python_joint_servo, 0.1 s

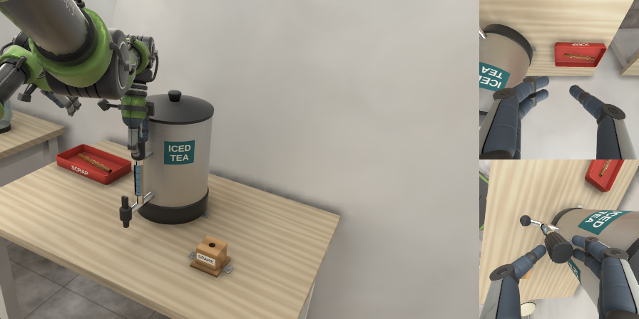R joints -52 49 38 1 -108 1, 480 295 275, 19 25 -95, 60 74 31, 39, tips 0 -29 145, 12 28 147, -12 27 146. L joints 43 -11 121 -29 -67 -101, 389 542 308, 50 21 -84, -33 94 4, 31, tips 0 25 145, 12 -24 146, -12 -24 147. Torso joints 803. Base. Camera 60 -545 724, 60 65 -46, 76 -64 10
right.servo_j([-0.911, 0.853, 0.665, 0.009, -1.893, 0.017])
right.gripper.move(0.039)
right.move_thumb(0.000, -0.029, 0.145)
right.move_index(0.012, 0.028, 0.147)
right.move_middle(-0.012, 0.027, 0.146)
left.servo_j([0.755, -0.189, 2.118, -0.501, -1.165, -1.771])
left.gripper.move(0.031)
left.move_thumb(0.000, 0.025, 0.145)
left.move_index(0.012, -0.024, 0.146)
left.move_middle(-0.012, -0.024, 0.147)
torso.move(0.803)
base.move(0.000, 0.000, 0.000)

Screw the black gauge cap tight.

right.servo_j([-0.912, 0.883, 0.606, -0.228, -1.816, -0.621])
right.move_thumb(0.000, -0.028, 0.145)
left.move_middle(-0.012, -0.023, 0.147)
